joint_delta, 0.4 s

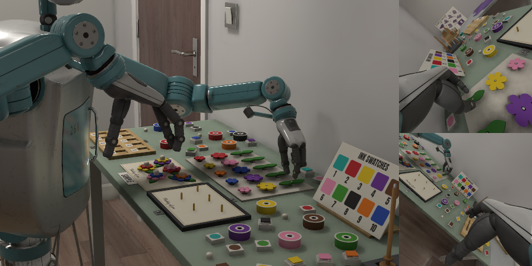R joints 106 98 -66 136 -76 74 -169, 362 -325 263, 0 0 -100, 86 50 0, 96, tips 15 -12 123, 21 106 124, 4 106 125. L joints 66 26 -36 60 73 -73 -47, 645 208 44, 2 -3 -100, -51 86 -3, 12, tips 15 -28 125, 15 -66 125, 6 -44 74. Torso joints 243. Base. Camera 562 -1302 564, -10 96 -27, 99 10 0

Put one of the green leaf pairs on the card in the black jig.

R500498500501498501504500 L504493501482506501481501t500500500i500500500m500500500 B500500500
